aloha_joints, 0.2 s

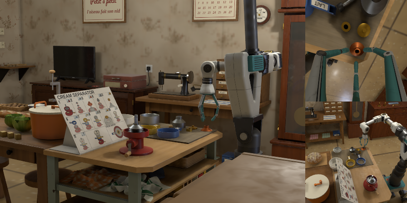R joints 94 88 -96 111 -92 83 -57, 404 -421 75, 0 1 -100, -18 -98 -1, 54, tips 0 -33 199, 29 17 200, -28 16 200. Torso joints 288. Base. Camera -628 1770 526, 53 -83 -14, -84 -54 1
[1.647, 1.540, -1.681, 1.936, -1.613, 1.455, -0.996, 0.31, 0.000, -0.033, 0.199, 0.029, 0.017, 0.200, -0.028, 0.016, 0.200, 0.288, 0.000, 0.000, 0.000]

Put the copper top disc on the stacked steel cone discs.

[1.633, 1.545, -1.688, 1.928, -1.626, 1.434, -1.006, 0.30, 0.000, -0.033, 0.199, 0.029, 0.017, 0.199, -0.028, 0.016, 0.199, 0.288, 0.000, 0.000, 0.000]
